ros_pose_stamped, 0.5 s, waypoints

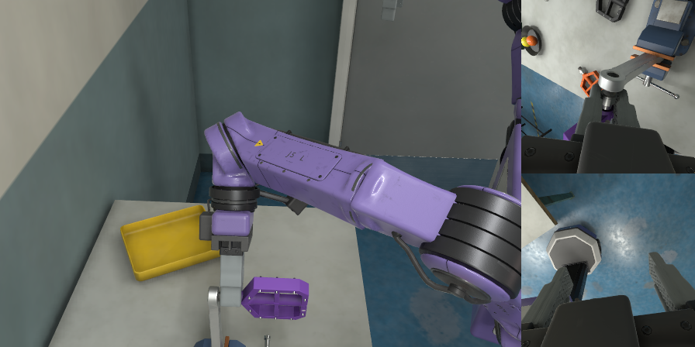R 425 -405 432, 0 0 -100, 0 -100 0, 94. L 470 369 257, -18 49 -85, 29 -80 -52, 18. Base. Camera 255 780 811, 31 -74 -60, -92 -39 1
right_pose: {position: {x: 0.4251, y: -0.4048, z: 0.4325}, orientation: {x: -1.000, y: 0.000, z: 0.000, w: 0.000}}
right_gripper: {position: 0.0940}
left_pose: {position: {x: 0.4705, y: 0.3690, z: 0.2567}, orientation: {x: -0.948, y: -0.166, z: 0.048, w: 0.268}}
left_gripper: {position: 0.0179}
base: {forward: 0.0000, left: 0.0000, turn_left: 0.000}

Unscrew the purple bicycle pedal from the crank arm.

right_pose: {position: {x: 0.4251, y: -0.4044, z: 0.4327}, orientation: {x: -1.000, y: 0.000, z: 0.000, w: 0.000}}
left_pose: {position: {x: 0.4690, y: 0.3712, z: 0.2562}, orientation: {x: -0.962, y: -0.173, z: -0.036, w: -0.206}}
left_gripper: {position: 0.0000}
base: {forward: 0.0000, left: 0.0000, turn_left: 0.001}
